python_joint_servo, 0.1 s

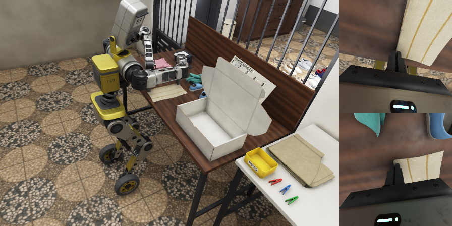R joints 85 -2 -102 59 92 -78 62, 501 42 802, 0 0 -100, -3 -100 0, 2. L joints 95 19 -115 131 78 -70 111, 251 48 802, 0 0 -100, -3 -100 0, 3. Torso joints 345. Base. Camera -437 -1236 1824, 44 63 -64, 86 -51 8
right.servo_j([1.490, -0.031, -1.773, 1.022, 1.606, -1.359, 1.083])
right.gripper.move(0.002)
left.servo_j([1.655, 0.338, -2.003, 2.282, 1.361, -1.214, 1.937])
left.gripper.move(0.003)
torso.move(0.345)
base.move(0.000, 0.000, 0.000)

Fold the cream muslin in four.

right.gripper.move(0.017)
left.gripper.move(0.017)
